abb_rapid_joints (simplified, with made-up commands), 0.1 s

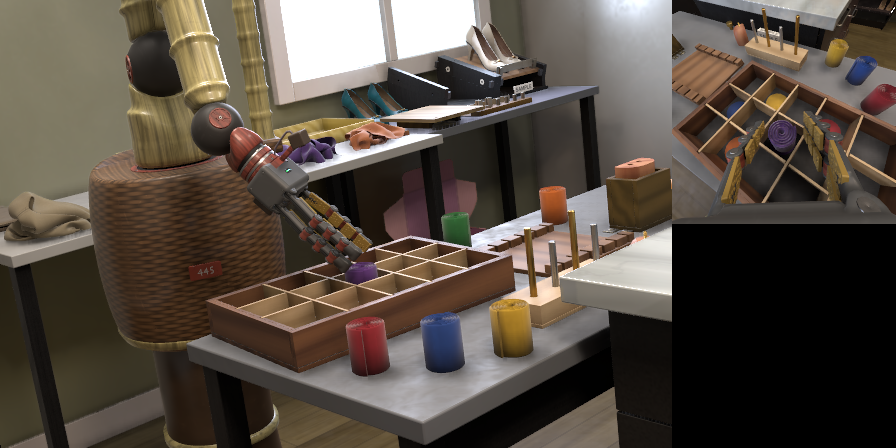R joints -3 -11 84 76 90 33 48, 576 186 106, 40 57 -72, 82 -58 -1, 64. Torso joints 283. Camera 2051 -202 498, -95 24 -23, 27 95 -14
MoveAbsJ [-3.5,-11.1,84.2,75.6,90.0,33.1,48.5], v10, fine, tool0;
g_MoveTo 63.7;
Set_torso [282.9];

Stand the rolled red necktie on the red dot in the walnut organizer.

MoveAbsJ [-2.7,-7.4,79.5,74.3,86.5,33.0,52.8], v200, fine, tool0;
